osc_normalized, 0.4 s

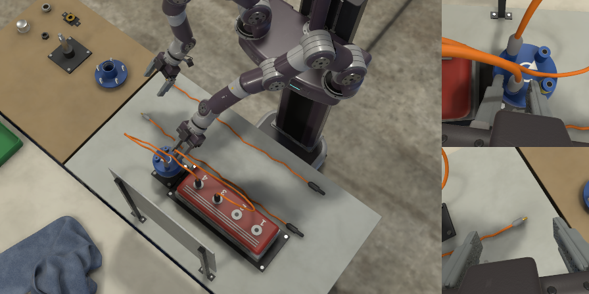R 394 -395 204, 64 -21 -74, -31 -95 0, 94. L 542 -151 163, 68 -15 -72, -21 -98 2, 31. Base. Camera 989 453 1852, -31 -27 -91, -64 77 -1

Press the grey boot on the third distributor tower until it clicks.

[0.044, -0.022, -0.057, -0.059, 0.121, 0.339, -0.11, -0.247, 0.053, 0.193, 0.082, 0.037, -0.043, 0.33, 0.000, 0.000, 0.000]
